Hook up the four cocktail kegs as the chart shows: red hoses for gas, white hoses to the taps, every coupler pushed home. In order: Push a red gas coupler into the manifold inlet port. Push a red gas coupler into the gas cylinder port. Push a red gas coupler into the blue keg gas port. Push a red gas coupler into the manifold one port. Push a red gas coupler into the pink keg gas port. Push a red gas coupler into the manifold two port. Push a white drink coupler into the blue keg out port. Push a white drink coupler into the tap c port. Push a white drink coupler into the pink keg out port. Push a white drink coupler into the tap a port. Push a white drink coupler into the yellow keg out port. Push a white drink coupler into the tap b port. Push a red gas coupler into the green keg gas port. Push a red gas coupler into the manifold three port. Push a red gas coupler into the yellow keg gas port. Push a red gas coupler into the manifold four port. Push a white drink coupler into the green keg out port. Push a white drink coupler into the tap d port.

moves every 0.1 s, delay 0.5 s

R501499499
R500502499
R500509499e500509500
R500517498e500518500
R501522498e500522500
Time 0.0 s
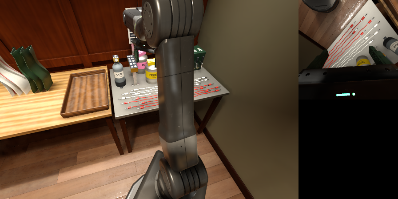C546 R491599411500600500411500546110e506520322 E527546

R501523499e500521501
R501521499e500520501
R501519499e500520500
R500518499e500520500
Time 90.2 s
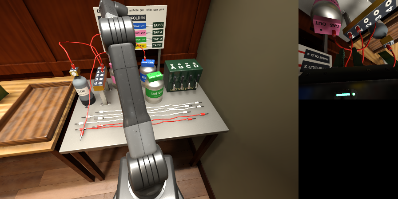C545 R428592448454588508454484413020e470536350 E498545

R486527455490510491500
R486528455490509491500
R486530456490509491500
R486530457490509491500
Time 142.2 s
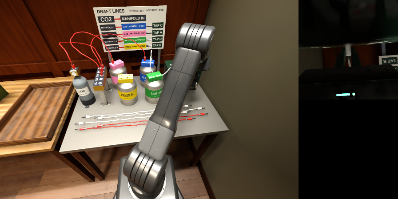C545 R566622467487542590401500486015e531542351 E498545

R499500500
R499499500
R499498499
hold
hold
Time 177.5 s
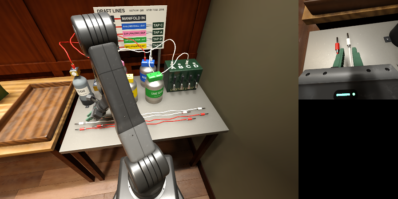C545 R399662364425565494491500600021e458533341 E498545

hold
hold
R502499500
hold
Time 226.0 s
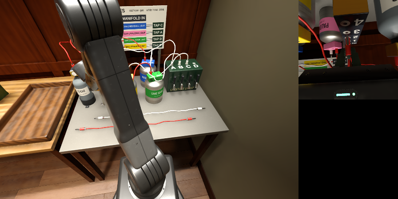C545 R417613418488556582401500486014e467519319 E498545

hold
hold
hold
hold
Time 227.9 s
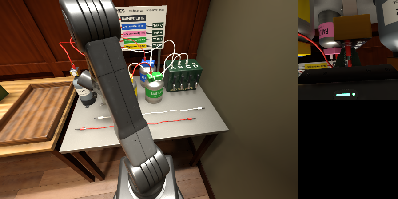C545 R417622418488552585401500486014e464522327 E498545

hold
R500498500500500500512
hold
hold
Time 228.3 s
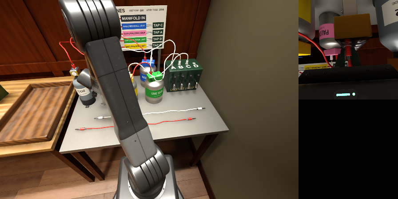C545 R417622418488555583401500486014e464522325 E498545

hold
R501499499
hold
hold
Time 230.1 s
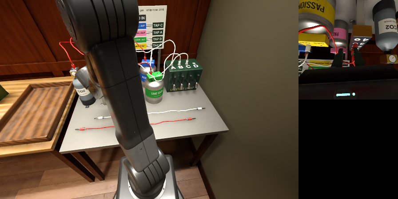C545 R431614398490566574404514474026e478512303 E498545

R537513490490492486500
R538513491490492487500
R538514491490492487500
R538514491490492486500
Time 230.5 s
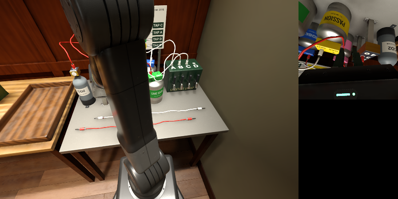C545 R446618392494578562413526459020e482511298 E498545

R538514492490493486500
R538514492490493487500
R539514492490492487500
R539514491490492486500
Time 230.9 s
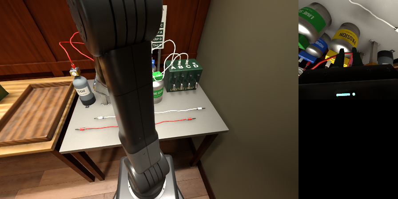C545 R460624388502586552423534446020e484510297 E498545

R538514492491492486500
R537514492491492487500
R538514491490492487500
R538513492490492487500
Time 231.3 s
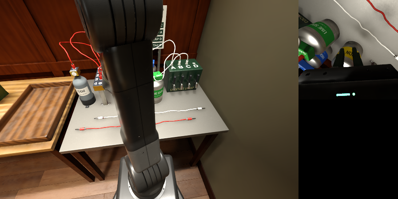C545 R478631384515591538440539430020e484511301 E498545

R537514492491492487500
R537514492491492486500
R537514492490492486500
R537514492490492487500
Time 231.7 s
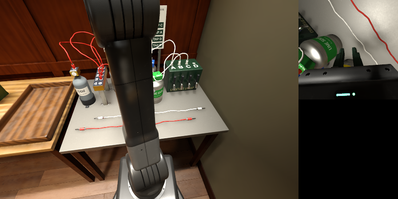C545 R495637380530592527458538417020e484512309 E498545

R537514492491492487500
R536515493491491487500
R535515493491491487500
R534515494491492487500
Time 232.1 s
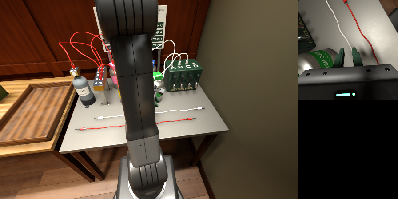C545 R512644377545587518476531408020e486516320 E498545

R534516494491492487500
R533516495491492487500
R531517497491492488500
R529519499494494492500
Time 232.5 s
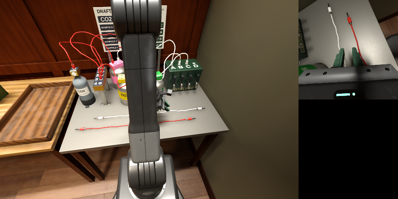C545 R528650374559579512494520402020e491521333 E498545

R527519500498498496500
R516512499
R505503499500500500500
hold
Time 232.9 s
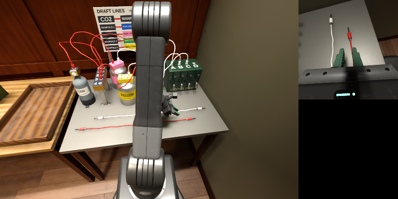C545 R543658371573568510509505401020e501531348 E498545

hold
hold
hold
R499499499
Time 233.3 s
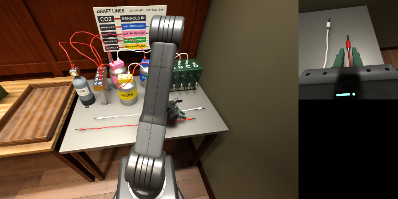C545 R552664371576564510512500401020e509537353 E498545

hold
R499499499
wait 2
R510507500
R520515502500499499500
R520517502
R514514501
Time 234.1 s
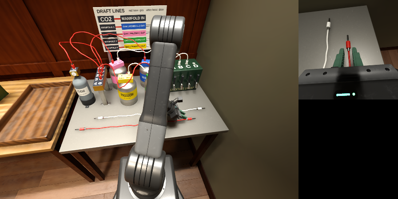C545 R552664371576565510512500401020e509537353 E498545

R509512500
R506510500
R503505500
hold
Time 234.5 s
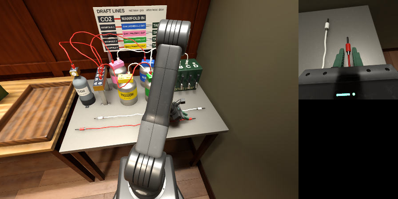C545 R558669372576564510513500401020e517542357 E498545

hold
R500500499500500500480
hold
hold
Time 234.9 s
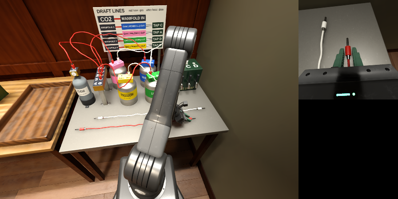C545 R561674372576564510513500401020e521546359 E498545

hold
hold
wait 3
R498485499
R496468499
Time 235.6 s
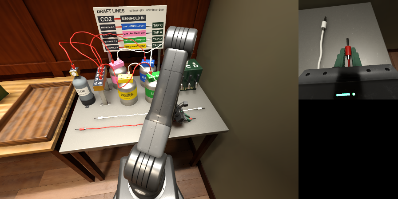C545 R561674373576564510513500401014e522546359 E498545

R492457498
R489452498
R486450499500501502500
R484449499501502503500
R482449499502503504500
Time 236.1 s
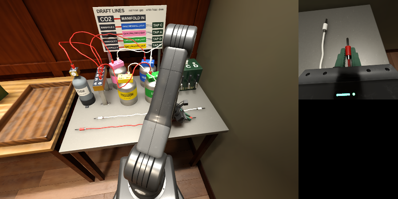C545 R561667372576564510513500401014e518540354 E498545

R481450499502503505500
R480452499502503505500
R478453499502504505500
R476454500502504506500
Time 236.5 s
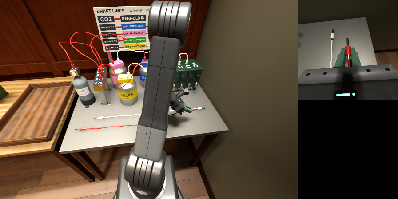C545 R555645372574566510512501401014e504523334 E498545

R475454501503504507500
R473455503503505508500
R471458505503505509500
R467463509504506511500
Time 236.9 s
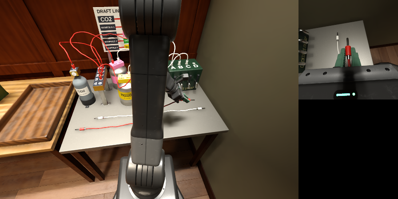C545 R546624372569571509507506400014e494512310 E498545

R464469512505508513500
R463480516505508514500
R463489519506508515500
R464494519506509515500
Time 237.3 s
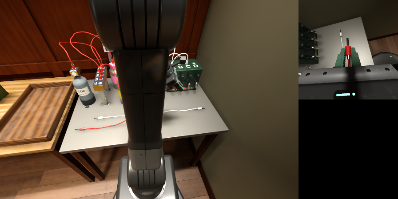C545 R534604374561579509500511401014e492509292 E498545

R464494519506509515500
R463494519506509516500
R463494518506509516500
R464494518506509515500
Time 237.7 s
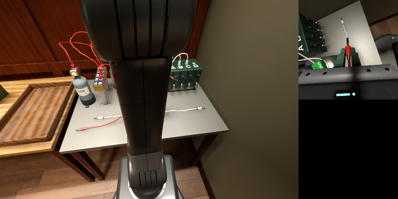C545 R517594380544589510486518403014e492509289 E498545

R464496518506508515500
R465498518507508516500
R466500518507509516500
R467501518506509515500
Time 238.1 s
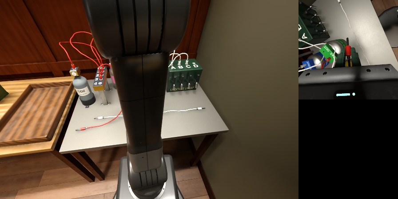C545 R501591388524596514469521407014e491509291 E498545

R467501518506508515500
R467502517507508516500
R468502516507508516500
R469504517506508515500
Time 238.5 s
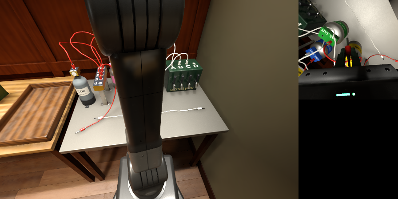C545 R485590396503597522453521414014e490510294 E498545

R470506519506508515500
R471510522507509516500
R474514524507509516500
R479520524506508515500
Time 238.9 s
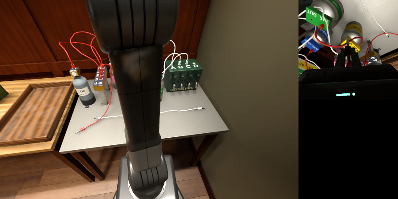C545 R470591404484593532438516423014e489510297 E498545

R483525521506507514500
R490526515504505509500
R495524509
R498515503
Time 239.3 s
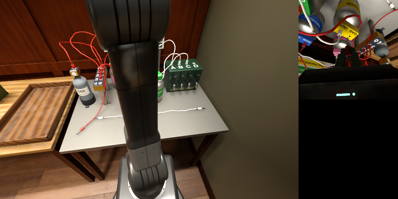C545 R457595413468584543426507433014e486511302 E498545

R500505500
hold
hold
hold
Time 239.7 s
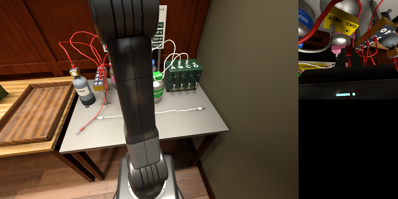C545 R451605420461577550421500439014e484513309 E498545

hold
R501499499
hold
R501500499
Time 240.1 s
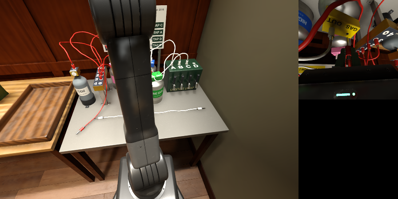C545 R451607421461577550421500439014e483513312 E498545

hold
hold
hold
hold
hold
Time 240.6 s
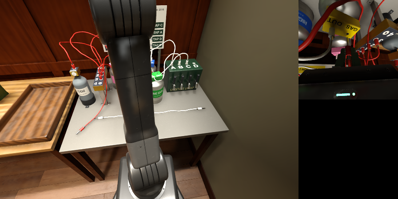C545 R451607421461577550421500439014e483513312 E498545

hold
hold
hold
hold
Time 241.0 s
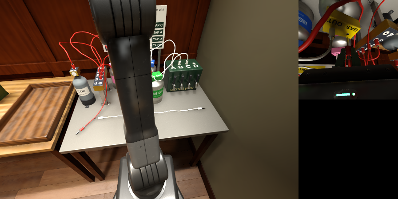C545 R451608421461577550421500439014e483513312 E498545

hold
hold
hold
hold
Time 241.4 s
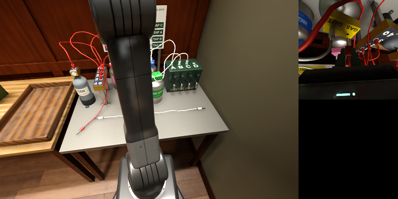C545 R451608421461577550421500439014e483513312 E498545

hold
R499503500
R498507500
R498508500
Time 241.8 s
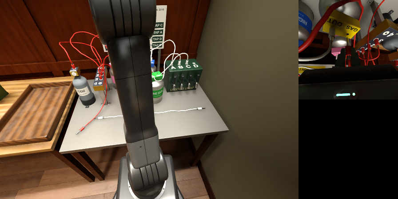C545 R451608421461577550421500439014e483513312 E498545

R500506500
R500504499501500500500
R501504499501500501500
R501504498502500502500
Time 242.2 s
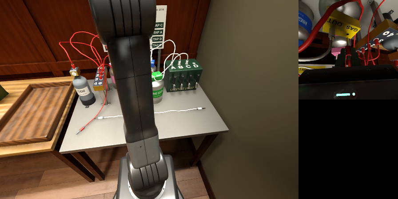C545 R451609421461577550421500439014e483514313 E498545

R501504498504500503500
R501502498
hold
hold
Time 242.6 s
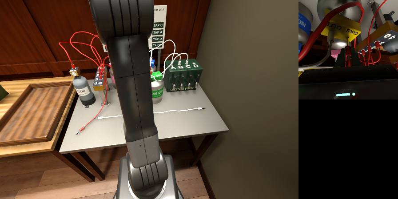C545 R450612421461577551421500439014e483514314 E498545

hold
R500507499
R500514499
R501517499
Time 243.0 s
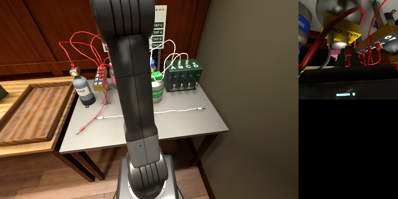C545 R451613421459574554421500439014e483514314 E498545

R501516499
R501518499
R500516499
hold
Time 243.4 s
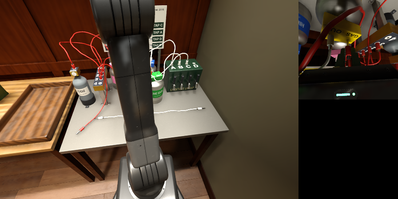C545 R451614421459573554421500439014e483514315 E498545

R500513499
hold
hold
R501507499
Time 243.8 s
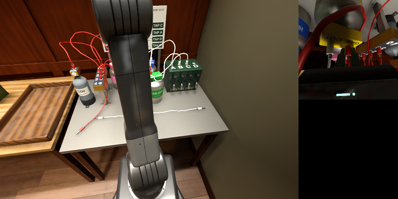C545 R451619421458572555421500439014e482515319 E498545

R501503499
R500500499
R500498499
hold
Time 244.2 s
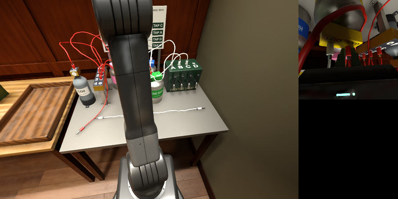C545 R450619421458572556421501439014e482515319 E498545

hold
hold
R501498499500500500512
hold
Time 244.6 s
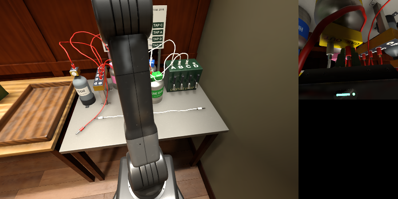C545 R451619421458573554421500439014e482515318 E498545

hold
hold
hold
hold
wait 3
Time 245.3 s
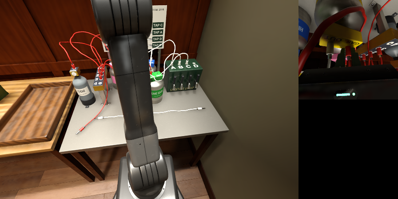C545 R451619421459574553421500439014e482515318 E498545

hold
R504492494
R508484487
R512476478499500500500
R513474472497502500500
R506481472493506500500
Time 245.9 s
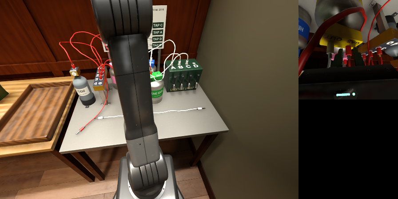C545 R451618421459574554421500439026e482515318 E498545

R497492475488509499500
R490502478486510499500
R486509480486511499494
R483513481486511499500
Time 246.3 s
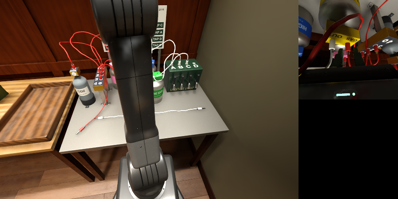C545 R455611414459574553421499439026e486512305 E498545

R481516482486511499500
R479518482486511499500
R478520483486511500500
R478520483486511500500
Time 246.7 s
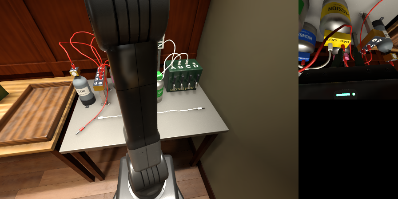C545 R453609403466583544413490451026e486511300 E498545

R478520483486511499500
R477520483486510499500
R477521483486510500500
R478521483486511500500
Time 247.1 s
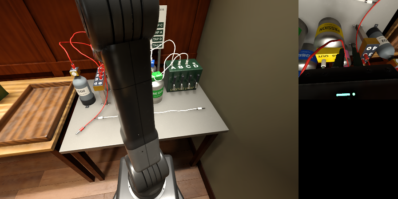C545 R445615396474591532407485468020e482511303 E498545

R477521483486511500500
R477521483486511500500
R477521483486510500500
R478521482486510500500
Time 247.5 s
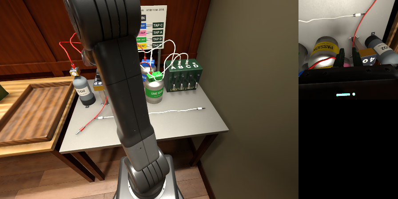C545 R434625388480597514402481490020e473515311 E498545

R477520482485511500500
R477520483485511500500
R478522483486511499500
R478523484487511499500
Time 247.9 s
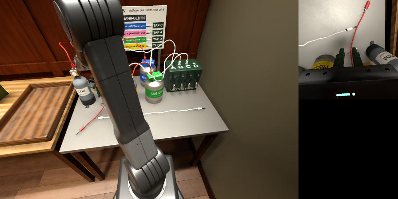C545 R423635381481598496402482511020e464519319 E498545

R478525485486510500500
R479527486486510500500
R479527486487510500500
R481526484491507500500
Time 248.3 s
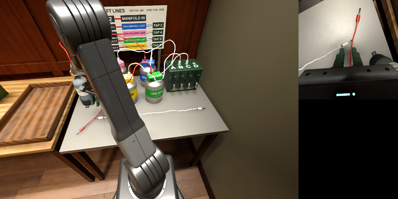C545 R413645373480595478406487531020e455526327 E498545

R485524483496504500500
R492513488
hold
R501499499500500501500
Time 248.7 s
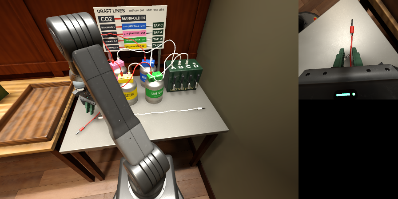C545 R403657367476589462412497547020e446535335 E498545

hold
hold
R495506491
R490514483500501500500
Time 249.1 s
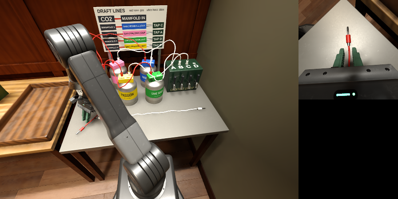C545 R397665361475587458415500552020e441539337 E498545

R490516483
R493514488
R496511492
R498509494
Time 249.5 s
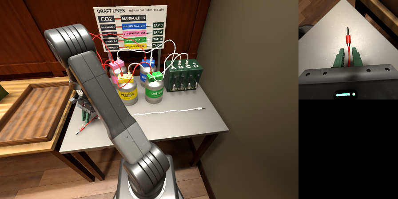C545 R397665361474587457415500552020e441539337 E498545

R499505496
hold
R501499499
R501499499500500500480
